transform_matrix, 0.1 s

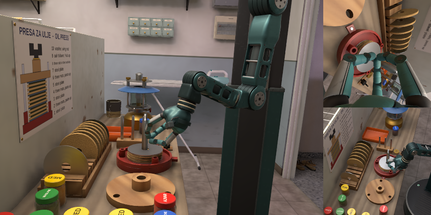R 311 -346 90, -5 -76 -65, -51 -54 67, 2, tips 0 -13 149, 6 4 148, -7 4 148. Base. Camera 1172 -85 374, -95 -25 -20, -26 96 4
matrix: 0.861 -0.506 -0.054 0.311 -0.366 -0.542 -0.757 -0.346 0.354 0.671 -0.652 0.090; gripper: 0.002; thumb: 0.000 -0.013 0.149; index: 0.006 0.004 0.148; middle: -0.007 0.004 0.148
base: 0.000 0.000 0.000

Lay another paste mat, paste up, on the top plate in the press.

matrix: 0.769 -0.640 -0.016 0.332 -0.440 -0.510 -0.739 -0.377 0.465 0.575 -0.673 0.098; gripper: 0.022; thumb: 0.000 -0.019 0.152; index: 0.017 0.010 0.152; middle: -0.017 0.010 0.152
